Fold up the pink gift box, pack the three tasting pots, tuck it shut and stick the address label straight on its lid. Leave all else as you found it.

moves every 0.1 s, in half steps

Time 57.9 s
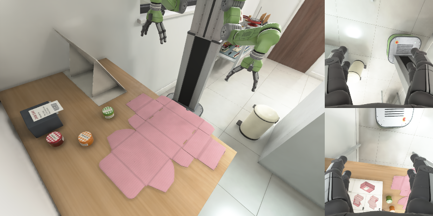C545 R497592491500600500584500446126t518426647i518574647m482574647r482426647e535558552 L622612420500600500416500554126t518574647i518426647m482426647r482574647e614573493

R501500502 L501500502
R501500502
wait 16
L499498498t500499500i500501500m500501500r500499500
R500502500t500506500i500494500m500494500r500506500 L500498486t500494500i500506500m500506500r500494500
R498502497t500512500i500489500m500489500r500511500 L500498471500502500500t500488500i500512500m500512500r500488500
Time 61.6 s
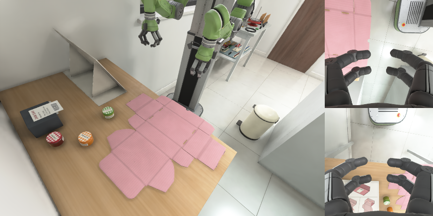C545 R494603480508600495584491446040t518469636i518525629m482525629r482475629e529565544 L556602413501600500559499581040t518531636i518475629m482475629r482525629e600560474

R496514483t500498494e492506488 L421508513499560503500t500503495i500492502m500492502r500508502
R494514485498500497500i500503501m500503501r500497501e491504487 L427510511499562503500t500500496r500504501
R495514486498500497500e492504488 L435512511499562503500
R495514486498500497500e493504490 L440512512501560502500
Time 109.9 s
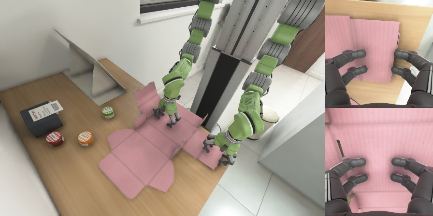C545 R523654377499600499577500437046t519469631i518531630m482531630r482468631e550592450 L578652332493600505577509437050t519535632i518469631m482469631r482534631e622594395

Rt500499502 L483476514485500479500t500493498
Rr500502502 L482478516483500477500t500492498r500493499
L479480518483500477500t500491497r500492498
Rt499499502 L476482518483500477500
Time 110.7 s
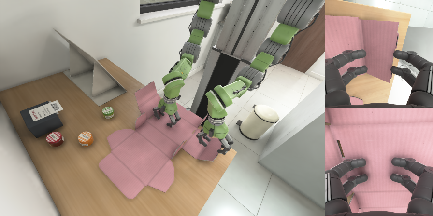C545 R523654377499600499577500436046t518469631i518531630m482531630r482469631e550592449 L574642336525595479573467440049t519534631i518469631m482469631r482533631e614592400

L509504492526500528500t500489497r500491498
L538514470555500561500t500489497r500491498
Rt500498502i500509505 L544548462551500559500t500491498r500493499
L538574467531498539500t500495500r500500501
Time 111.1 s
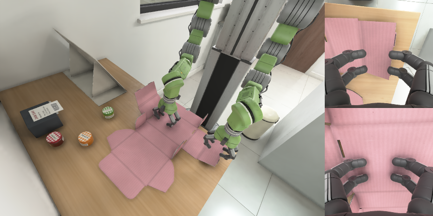C545 R522654377500600499577499436046t518470631i518532630m482531630r482470631e550592450 L579646332496600504577506436038t519523628i518469631m482469631r482525629e621593394

L518560482514498520500t500505502r500505502
Rt501497502i500508506 L500530497505500509500t500508502r500507502
L487510509t500508502
Rr500500502 L482504516t500504501
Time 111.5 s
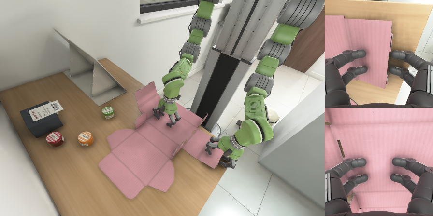C545 R522654377500600499577500437046t519470631i518532630m482531630r482469631e550592450 L580654331486598511576518437045t519530630i518469631m482469631r482530630e624594392

L486504512
hold
Rt500497502
Ri500508506
L496502501
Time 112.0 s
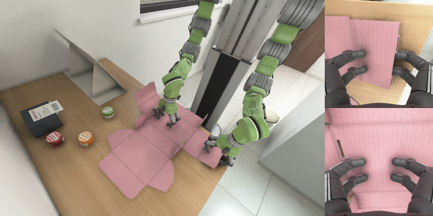C545 R522654377500600499577500437046t519470631i518531630m482531630r482469631e550592450 L579654332486599511576517437046t519531630i518469631m482469631r482531630e624595393

Rt499497502 L493484504501500502500
L490466506503500503500
L484454511
Rt500498502 L477454517
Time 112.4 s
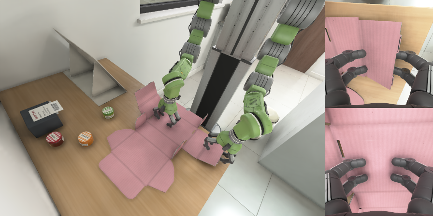C545 R523654377500600499577500436046t518469631i518531630m482531630r482469630e550592450 L577648334485598511576519437046t519531631i518469631m482469631r482532631e623594393

L473460521
L469472522r500499500
L468488524
L467494526
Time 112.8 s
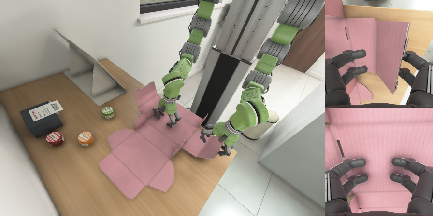C545 R523654377500600499577500437046t518469631i518531630m482531630r482469630e550592450 L571641338485598511576519437047t519532631i518469631m482469631r482532631e621593395

L470480523
L470460520t500499500
L456454532503500500500r500498499
L440458546504500502500t500498499
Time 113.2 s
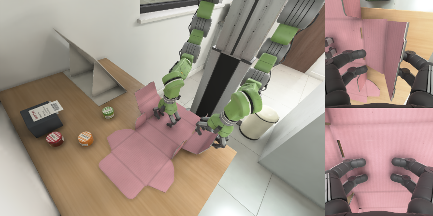C545 R523654377500600499577500437046t518469631i518531630m482531630r482469630e550592450 L564634344485598512576519438047t519532631i518469631m482469631r482532631e619591396

L431470554504500505500
Rt500499502 L429484555504500505500r500498500
L436500552505500503500r500499500
L444512545505500503500r500500501
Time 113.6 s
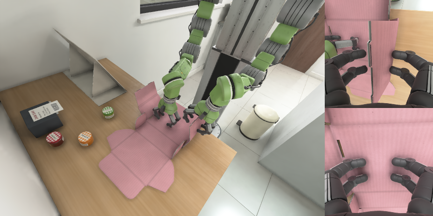C545 R522654377500600499577500437046t518469631i518531630m482531630r482469630e550592450 L552630354483598514575522438046t519531630i518469631m482469631r482530630e613590398

Rt501499502 L458520534504500505500
L470518520502500506500t500500501r500501501
L485512510
L494506502501500502500
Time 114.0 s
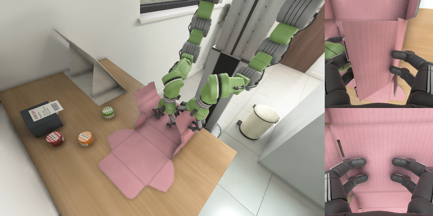C545 R522654377500600499577499437046t519470631i518532630m482531630r482469630e550592450 L543633361480597516575525438045t519530630i518469631m482469631r482531631e612592400

Rt500498502r500500502
hold
Ri500507506 L500500497t499501501
L505494493r500500499
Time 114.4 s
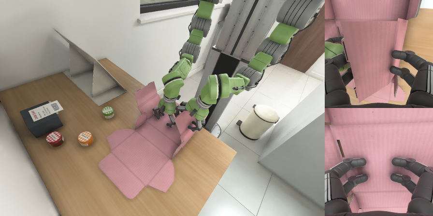C545 R522654377500600499577499437046t519470631i518532630m482531630r482469630e550592450 L544633361480597516575526439046t518531631i518469631m482469631r482531631e612592400

Rt499498502 L511488488499500498500
L520480480497500497500
L529474472495500497500t500499499
L538466467487498498500
